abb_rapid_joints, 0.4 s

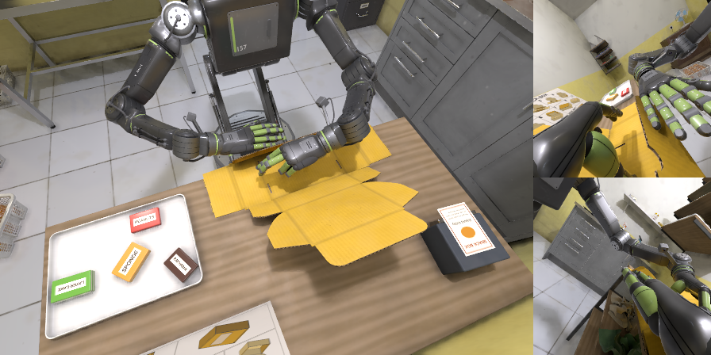R joints 45 52 -42 104 118 -64 -58, 420 -119 811, 1 46 -89, 1 89 46, 29, tips 56 104 74, 27 143 97, 4 153 102, -17 142 101, -37 122 87. L joints 69 13 -55 66 107 -64 -46, 537 -87 861, -7 -46 -89, -8 89 -45, 96, tips 15 10 122, 24 -106 124, 6 -106 125, -10 -40 66, -21 -39 60. Torso joints 248. Base. Camera 840 -239 1447, -43 17 -89, 35 94 1
T_ROB_R: MoveAbsJ [44.7,52.1,-42.0,104.1,117.9,-64.1,-57.6], vmax, fine, tool0;
T_ROB_R: g_MoveTo 29.4;
T_ROB_R: Set_thumb [55.5,104.0,74.2];
T_ROB_R: Set_index [26.5,143.5,97.0];
T_ROB_R: Set_middle [4.3,153.4,101.8];
T_ROB_R: Set_ring [-17.4,142.1,101.1];
T_ROB_R: Set_little [-37.0,122.3,86.6];
T_ROB_L: MoveAbsJ [69.5,12.9,-55.0,66.4,106.7,-63.6,-46.2], vmax, fine, tool0;
T_ROB_L: g_MoveTo 96.0;
T_ROB_L: Set_thumb [15.2,9.7,122.4];
T_ROB_L: Set_index [23.9,-106.2,124.1];
T_ROB_L: Set_middle [6.1,-106.0,125.2];
T_ROB_L: Set_ring [-9.8,-39.8,66.3];
T_ROB_L: Set_little [-21.2,-39.1,59.9];
Set_torso [248.4];
Set_base [0.0,0.0,0.0];

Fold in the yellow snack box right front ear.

T_ROB_R: MoveAbsJ [45.8,51.2,-43.2,102.5,115.1,-64.3,-56.0], vmax, fine, tool0;
T_ROB_R: g_MoveTo 29.7;
T_ROB_R: Set_thumb [55.4,103.6,74.2];
T_ROB_R: Set_middle [4.3,153.3,101.1];
T_ROB_R: Set_ring [-17.4,144.5,97.8];
T_ROB_R: Set_little [-44.2,125.0,79.3];
T_ROB_L: MoveAbsJ [67.2,12.8,-54.5,66.5,107.3,-62.4,-47.9], vmax, fine, tool0;
T_ROB_L: Set_thumb [18.7,8.2,122.8];
T_ROB_L: Set_index [23.9,-106.1,124.3];
T_ROB_L: Set_middle [6.4,-106.0,125.8];
T_ROB_L: Set_ring [-9.7,-40.0,67.1];
T_ROB_L: Set_little [-20.9,-39.1,59.7];
Set_base [0.1,0.2,0.0];
